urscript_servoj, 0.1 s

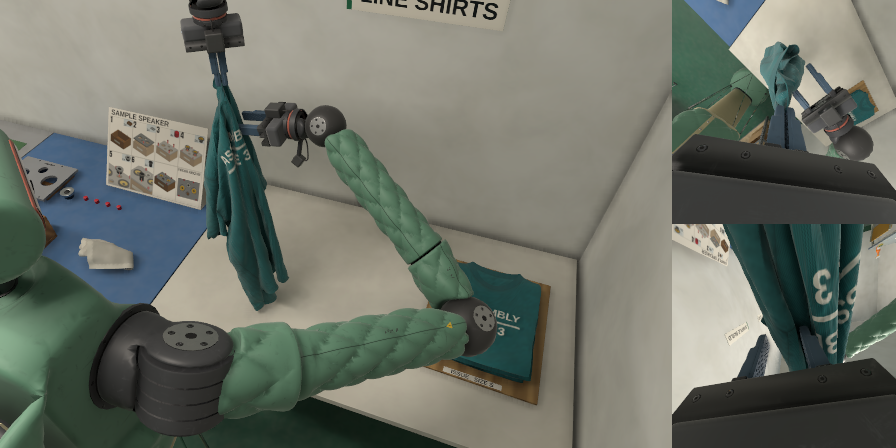R joints 59 47 -44 121 118 -46 -32, 663 -42 1414, 2 98 -18, -100 2 0, 44. L joints 135 25 -103 104 -50 88 107, 622 -34 1543, -1 0 -100, 56 -83 -1, 2. Torso joints 848. Base. Camera -169 -562 2059, 66 23 -72, 33 -94 0
servoj([1.0315, 0.8242, -0.7737, 2.1096, 2.0679, -0.8050, -0.5653]) # right
rq_move(154) # right
servoj([2.3515, 0.4359, -1.8048, 1.8087, -0.8655, 1.5414, 1.8752]) # left
rq_move(250) # left
set_torso([0.848])
set_base([0.000, 0.000, 0.0000])

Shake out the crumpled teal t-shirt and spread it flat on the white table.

rq_move(243) # left
set_base([0.000, 0.000, -0.0003])
